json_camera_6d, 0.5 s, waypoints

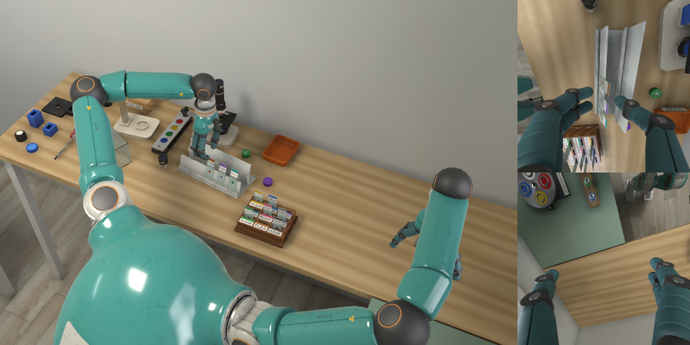R 370 186 1285, -1 69 73, -77 -46 43, 126, tips 0 -75 146, 12 74 147, -12 74 147. L -149 -68 1726, 0 69 72, 54 -61 58, 31, tips 0 24 145, 12 -23 147, -12 -23 147. Base. Camera 2140, 1 -69 -73
{"right": {"position": [0.370, 0.186, 1.285], "rotation": [-0.633, 0.561, -0.534, -0.774, -0.464, 0.430], "gripper": 0.126, "thumb": [0.000, -0.075, 0.146], "index": [0.012, 0.074, 0.147], "middle": [-0.012, 0.074, 0.147]}, "left": {"position": [-0.149, -0.068, 1.726], "rotation": [-0.841, -0.392, 0.373, 0.541, -0.605, 0.583], "gripper": 0.031, "thumb": [0.000, 0.024, 0.145], "index": [0.012, -0.023, 0.147], "middle": [-0.012, -0.023, 0.147]}, "base": [0.000, 0.000, 0.000]}

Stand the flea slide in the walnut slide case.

{"right": {"position": [0.370, 0.186, 1.285], "rotation": [-0.633, 0.561, -0.534, -0.774, -0.464, 0.430], "gripper": 0.126, "thumb": [0.000, -0.075, 0.146], "index": [0.012, 0.074, 0.147], "middle": [-0.012, 0.074, 0.147]}, "left": {"position": [-0.143, -0.051, 1.757], "rotation": [-0.844, -0.397, 0.362, 0.513, -0.397, 0.761], "gripper": 0.013, "thumb": [0.000, 0.015, 0.145], "index": [0.012, -0.013, 0.147], "middle": [-0.012, -0.014, 0.147]}, "base": [0.000, 0.000, 0.000]}
